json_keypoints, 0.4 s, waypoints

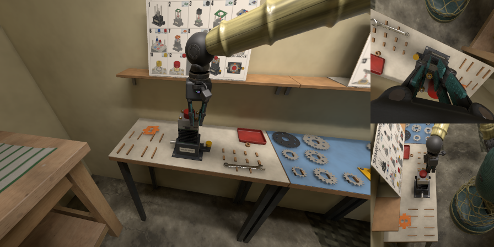R 584 -31 222, 1 1 -100, 3 100 1, 19. Camera 139 1 508, 82 2 -57, 2 -100 0
{"arm": {"points": [582.8, -31.7, 342.2, 583.3, -50.7, 222.1, 584.3, -11.4, 222.3]}}

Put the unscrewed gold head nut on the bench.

{"arm": {"points": [582.5, -30.0, 343.0, 582.6, -39.6, 223.0, 584.3, -19.3, 223.1]}}
